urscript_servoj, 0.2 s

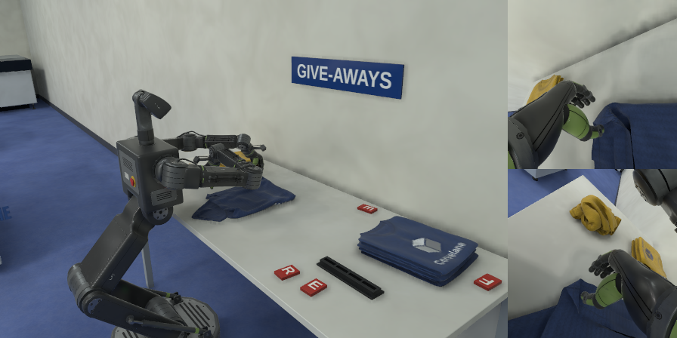R joints 77 11 -82 104 75 -63 6, 356 131 62, 0 -3 -100, 7 100 -3, 45, tips 15 17 124, 21 76 126, 4 77 125, -12 77 122, -28 79 109. L joints 81 19 -81 71 44 -85 78, 646 125 61, -1 -1 -100, -89 -46 1, 52, tips 15 -13 124, 21 -80 125, 4 -80 125, -13 -81 122, -28 -83 109. Torso joints 333. Base. Camera -525 -1602 828, 52 78 -34, 83 -56 -3
servoj([1.3391, 0.1928, -1.4263, 1.8185, 1.3030, -1.1043, 0.1078]) # right
rq_move(137) # right
set_thumb([0.015, 0.017, 0.124]) # right
set_index([0.021, 0.076, 0.126]) # right
set_middle([0.004, 0.077, 0.125]) # right
set_ring([-0.012, 0.077, 0.122]) # right
set_little([-0.028, 0.079, 0.109]) # right
servoj([1.4157, 0.3364, -1.4114, 1.2317, 0.7743, -1.4771, 1.3686]) # left
rq_move(117) # left
set_thumb([0.015, -0.013, 0.124]) # left
set_index([0.021, -0.080, 0.125]) # left
set_middle([0.004, -0.080, 0.125]) # left
set_ring([-0.013, -0.081, 0.122]) # left
set_little([-0.028, -0.083, 0.109]) # left
set_torso([0.333])
set_base([0.000, 0.000, 0.0000])

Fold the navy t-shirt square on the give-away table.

servoj([1.3162, 0.1708, -1.4502, 1.7828, 1.3039, -1.0914, 0.0498]) # right
set_thumb([0.015, 0.016, 0.124]) # right
set_middle([0.004, 0.076, 0.125]) # right
set_ring([-0.013, 0.077, 0.122]) # right
servoj([1.3970, 0.3209, -1.4169, 1.2113, 0.7473, -1.4816, 1.4179]) # left
set_thumb([0.015, -0.013, 0.125]) # left
set_ring([-0.013, -0.082, 0.122]) # left
set_little([-0.028, -0.084, 0.109]) # left
set_base([0.000, 0.000, 0.0001])
